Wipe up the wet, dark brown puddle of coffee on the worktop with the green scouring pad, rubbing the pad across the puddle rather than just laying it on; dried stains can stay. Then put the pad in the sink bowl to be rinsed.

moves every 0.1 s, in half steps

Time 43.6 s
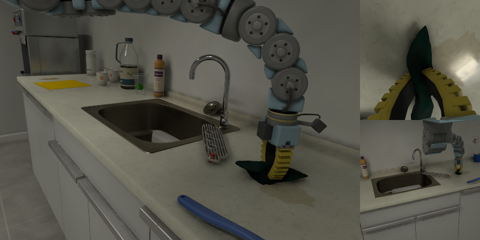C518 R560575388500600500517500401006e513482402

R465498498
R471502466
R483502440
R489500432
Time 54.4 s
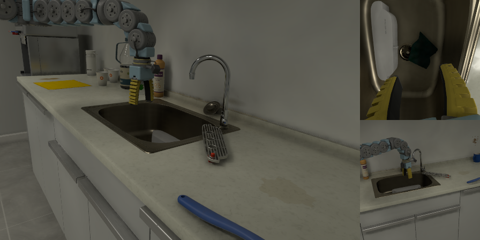C518 R469558484500600500445500416067e418481508

hold
hold
hold
hold
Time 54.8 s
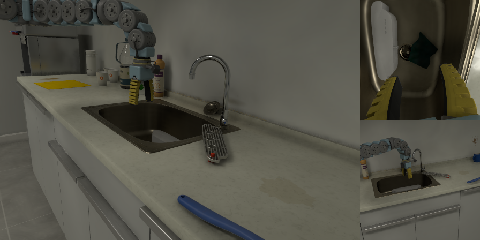C518 R469558484500600500445500416067e418481508

done
